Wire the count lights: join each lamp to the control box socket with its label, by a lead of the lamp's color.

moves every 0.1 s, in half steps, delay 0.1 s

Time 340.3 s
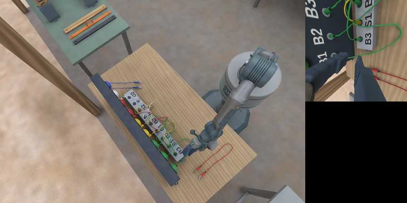C568 R522813278450576459574562525023e588685346

R521502480516474524500
R519502481514474524500
R519502481514474526500
R517502483516472526500
R519502483516474526500
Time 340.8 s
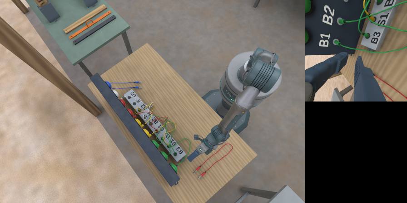C568 R527814272443570457550571550023e591687341

R517502481516474526500
R519502481516476526500
R517502481516476526500
R519504483517476528500
R517504483517476528500
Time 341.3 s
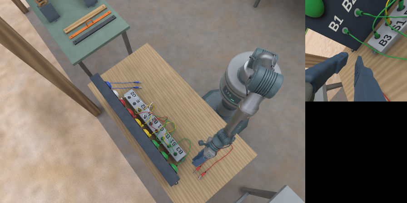C568 R531815267438563453519570569023e594691335

R519504483519476527500
R517504481519478527500
R517504481517478528500
R519504481517478528500
R517506483519478527500
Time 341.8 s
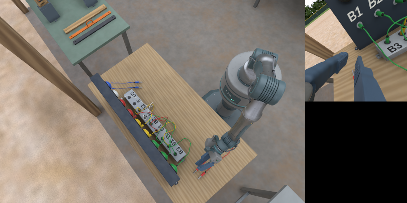C568 R536817261433555449487559580023e596696329

R517506483519480529500
R517508483517480530500
R517510483517480530500
R518512485519482529500
R516514485519482529500
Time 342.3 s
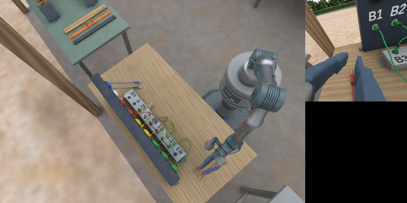C568 R540820256430546445459538583023e599703323

R514516488519482531500
R510520488519484531500
R509526492519486529500
R508534497518488525500
R504540499515492518500
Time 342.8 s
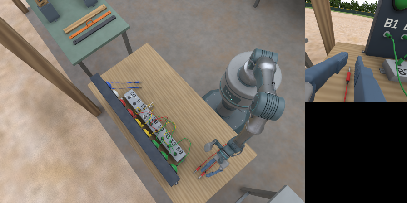C568 R543826253427537442441509580023e600713317

R502544500510496511500
R500536502505498503500
R501524504
R501512504
hold
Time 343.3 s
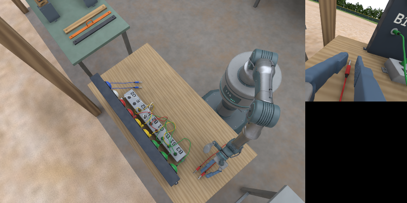C568 R543835252426536442438500579023e599721313

R500500502
hold
hold
R500498502
hold
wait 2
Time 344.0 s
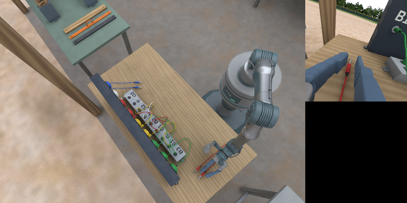C568 R543836252427536442438500579023e599722313

R504502497500498500500
R505510493500494500500
R505522495
R502528500
R500524502
R501518504
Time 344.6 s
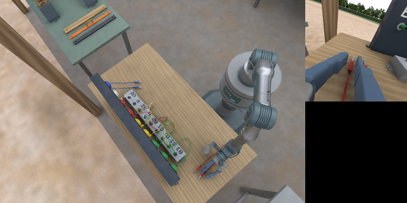C568 R544842251428536441436500577023e598727311

R501510504
R500506502
R500502502
hold
hold
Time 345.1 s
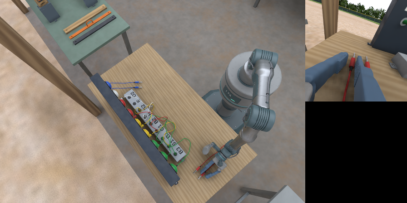C568 R544844251428536440436500577023e598729311

R501498504500500500477
hold
hold
hold
hold
hold
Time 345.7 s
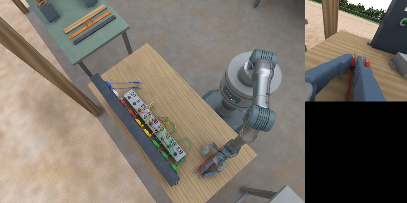C568 R544844251428535440436500577011e598729311

hold
hold
R500474502
R501446504498500500500
R508412511498500502500
R514396522500500502500
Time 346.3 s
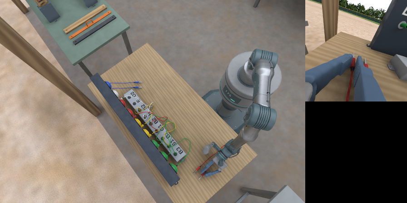C568 R544838251428535440436500577011e599721313

R524392535509500503500
R532398545514500502500
R537404553520500501500
R540406556522500498500
R540408558522498496500
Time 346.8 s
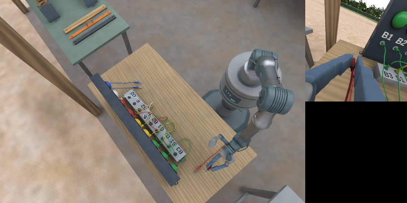C568 R552812262428541444436491576011e608692328

R540406556520498497500
R532400547516498497500
R525394539512498496500
R515388528505498495500
R507386519501498496500
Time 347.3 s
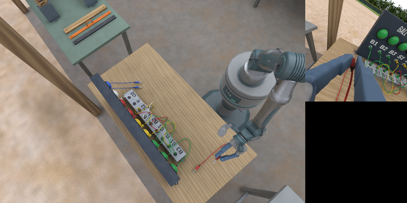C568 R560787274431551449433483573011e617669354

R500384510497498496500
R494384503493496495500
R487382496491496495500
R482382491489494498500
R479384485489494498500
